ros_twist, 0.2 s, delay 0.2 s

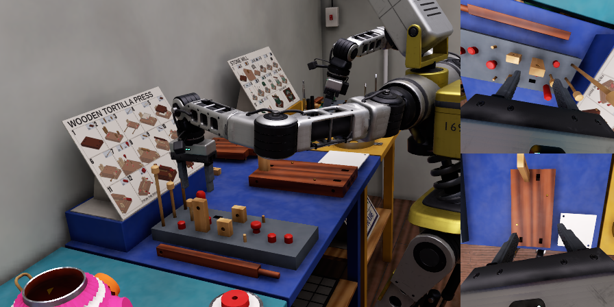R 385 -47 233, 29 17 -94, 50 -87 -1, 79. L 425 485 167, 0 -1 -100, 97 26 0, 66. Base. Camera -461 1233 643, 67 -67 -33, -72 -69 -9

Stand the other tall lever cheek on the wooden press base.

right_twist: {linear: {x: 0.000, y: 0.000, z: 0.000}, angular: {x: 0.00, y: 0.00, z: 0.00}}
right_gripper: {position: 0.079}
left_twist: {linear: {x: -0.001, y: 0.000, z: -0.099}, angular: {x: 0.03, y: 0.01, z: -0.05}}
left_gripper: {position: 0.066}
cmd_vel: {linear: {x: 0.000, y: 0.000}, angular: {z: 0.00}}
